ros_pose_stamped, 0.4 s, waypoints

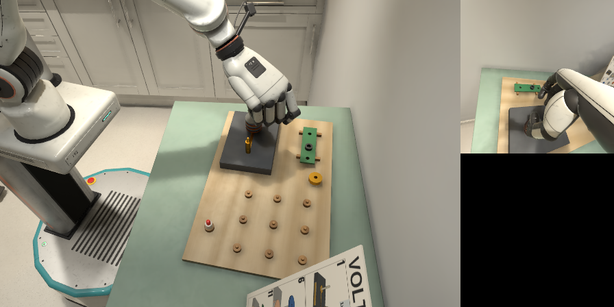R 697 143 97, 7 13 -99, 91 -41 0, 25, tips 23 35 155, 23 99 157, 9 62 106, -14 57 94, -30 55 85. Camera 829 -446 670, -25 59 -77, 94 33 -5
pose: {position: {x: 0.6965, y: 0.1429, z: 0.0973}, orientation: {x: -0.838, y: -0.541, z: -0.064, w: 0.038}}
gripper: {position: 0.0246}
thumb: {thumb_x: 0.0234, thumb_y: 0.0345, thumb_z: 0.1546}
index: {index_x: 0.0234, index_y: 0.0993, index_z: 0.1568}
middle: {middle_x: 0.0089, middle_y: 0.0616, middle_z: 0.1057}
ring: {ring_x: -0.0136, ring_y: 0.0572, ring_z: 0.0941}
little: {little_x: -0.0299, little_y: 0.0554, little_z: 0.0846}

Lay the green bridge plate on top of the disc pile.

pose: {position: {x: 0.7761, y: 0.1394, z: 0.0804}, orientation: {x: -0.733, y: -0.676, z: -0.059, w: 0.050}}
thumb: {thumb_x: 0.0235, thumb_y: 0.0345, thumb_z: 0.1548}
index: {index_x: 0.0232, index_y: 0.0991, index_z: 0.1568}
middle: {middle_x: 0.0089, middle_y: 0.0617, middle_z: 0.1059}
ring: {ring_x: -0.0137, ring_y: 0.0574, ring_z: 0.0942}
little: {little_x: -0.0297, little_y: 0.0554, little_z: 0.0847}
